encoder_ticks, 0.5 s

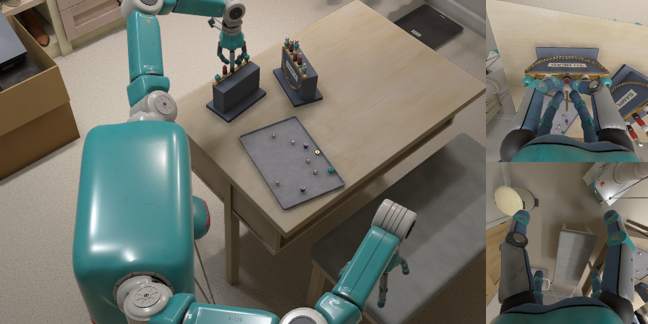R joints 98 46 -71 76 -78 99 142, 528 -178 301, 0 0 -100, 0 100 0, 126, tips 0 -73 123, 72 0 123, 0 72 123, -72 0 123. L joints 55 119 -81 92 -65 67 70, 271 676 172, 0 -1 -100, 5 100 -1, 15, tips 0 14 123, 14 0 123, 0 -15 123, -14 0 123. Torso joints 447. Base. Camera 173 -791 1514, 6 61 -79, 100 -8 1
3161,2573,1237,2915,1160,3179,3662,126,0,-73,123,72,0,123,0,72,123,-72,0,123,2673,3397,1126,3098,1312,2810,2841,15,0,14,123,14,0,123,0,-15,123,-14,0,123,447,0,0,2048

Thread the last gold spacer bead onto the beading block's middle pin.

3161,2572,1236,2912,1160,3179,3660,126,0,-73,123,72,0,123,0,72,123,-72,0,123,2701,3398,1222,3111,1293,2918,2888,28,0,20,123,21,0,124,0,-21,123,-21,0,123,447,0,0,2048
